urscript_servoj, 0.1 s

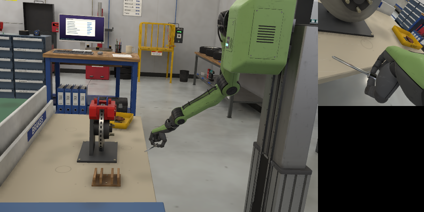R joints -19 34 69 -24 64, 307 -484 41, 5 3 -100, 72 -69 1, 2, tips 17 35 105, 18 58 108, 7 45 63, -10 43 55. Torso joints 891. Base. Camera 461 1093 679, -9 -96 -25, -99 8 6
servoj([-0.3348, 0.5880, 1.2118, -0.4273, 1.1109])
rq_move(249)
set_thumb([0.017, 0.035, 0.105])
set_index([0.018, 0.058, 0.108])
set_middle([0.007, 0.045, 0.063])
set_ring([-0.010, 0.043, 0.055])
set_torso([0.891])
set_base([0.000, 0.000, 0.0000])

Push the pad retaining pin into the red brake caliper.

servoj([-0.3325, 0.5958, 1.2346, -0.4638, 1.1325])
rq_move(255)
set_thumb([0.020, 0.055, 0.092])
set_index([0.023, 0.036, 0.092])
set_middle([0.007, 0.045, 0.062])
set_ring([-0.010, 0.043, 0.056])
set_base([0.000, 0.000, 0.0002])
